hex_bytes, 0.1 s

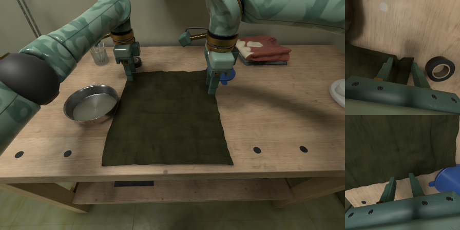R 116 292 359, 3 100 2, -1 -2 100, 33. L -154 337 486, 0 100 0, -1 0 100, 46. Base. Head 0 50. Camera 1234, 0 77 64, 100 0 0

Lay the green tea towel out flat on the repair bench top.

7FB79980D81D7FF802B3D7F37FD7AA80080080094D800800800800800
